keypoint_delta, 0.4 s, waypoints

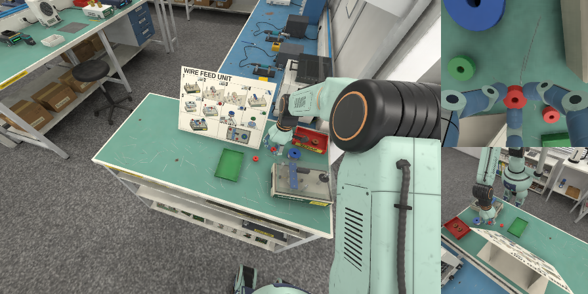R 236 652 451, -1 100 1, -82 0 -57, 19, tips 0 -17 146, 15 9 146, -15 9 146. Base. Camera 1525, 0 82 58, 100 0 0

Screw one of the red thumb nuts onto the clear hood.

R503428470482500498516500505t500512495i484491491m516490491
